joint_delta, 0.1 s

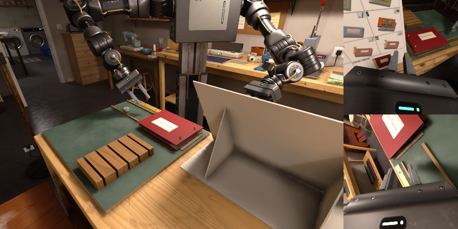R joints 60 83 -93 117 -26 4 -72, 410 -374 81, 34 56 -75, 22 -83 -51, 37. L joints 56 5 -41 53 -59 -3 -161, 665 -68 135, 20 -86 -48, -98 -14 -15, 15. Torso joints 829. Base. Camera 1156 -391 413, -86 17 -48, 19 98 0

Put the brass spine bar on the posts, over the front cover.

R496513497558490418424497 B500500500
